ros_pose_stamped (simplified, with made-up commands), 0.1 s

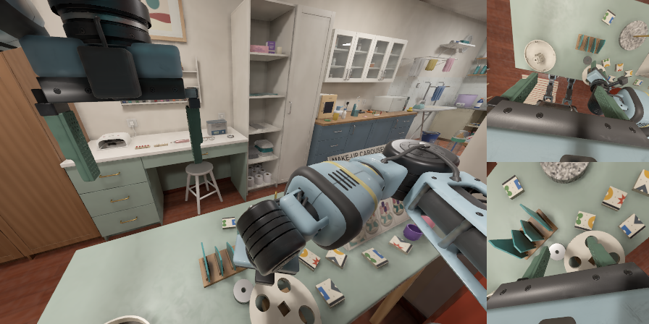R 412 -163 101, 33 -19 -92, -50 -87 0, 72. L 432 9 390, 0 0 -100, 0 -100 0, 110. Base. Camera 214 -34 479, 83 -33 -44, -37 -93 0
right_pose: {position: {x: 0.4116, y: -0.1633, z: 0.1014}, orientation: {x: 0.947, y: -0.255, z: 0.188, w: 0.050}}
right_gripper: {position: 0.0720}
left_pose: {position: {x: 0.4316, y: 0.0090, z: 0.3896}, orientation: {x: -1.000, y: 0.000, z: 0.000, w: 0.000}}
left_gripper: {position: 0.1100}
base: {forward: 0.0000, left: 0.0000, turn_left: 0.000}

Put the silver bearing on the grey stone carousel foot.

right_pose: {position: {x: 0.4164, y: -0.1528, z: 0.0912}, orientation: {x: 0.970, y: -0.111, z: 0.214, w: 0.024}}
left_pose: {position: {x: 0.4316, y: 0.0090, z: 0.3901}, orientation: {x: -1.000, y: 0.000, z: 0.000, w: 0.000}}
base: {forward: -0.0001, left: 0.0000, turn_left: 0.000}
